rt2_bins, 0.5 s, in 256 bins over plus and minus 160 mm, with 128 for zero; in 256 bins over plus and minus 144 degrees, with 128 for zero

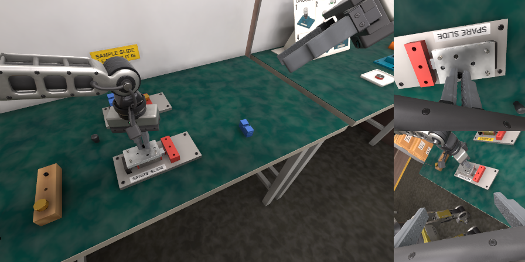R 387 -179 1152, 6 74 -67, 84 -40 -36, 110. L 461 108 885, 0 0 -100, 2 100 0, 9. Base. Camera 120 -8 1285, 68 -7 -73, -10 -100 0

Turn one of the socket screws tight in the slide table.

0 128 128 128 128 128 128 0 128 128 128 128 128 88 255 128 128 128
